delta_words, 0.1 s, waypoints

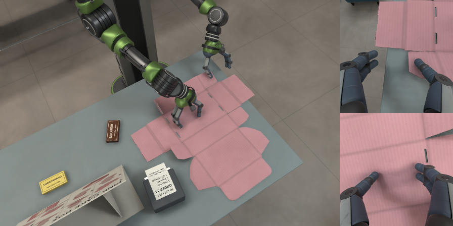R 38 983 512, 13 93 -33, -89 -4 -46, 80, tips 0 -48 145, 12 48 147, -12 50 146. L 186 967 756, 34 84 -42, -85 8 -52, 80, tips 0 49 146, 12 -48 146, -12 -48 146. Base. Camera 1004, -4 87 48, 100 4 0

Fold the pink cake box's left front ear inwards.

R left 2 down 12 tipaway 0 open 1t500499501i500500500m500497501 L right 4 down 14 near 12 tipaway 0 open 1t500500499i500500501m500500500 B500500501
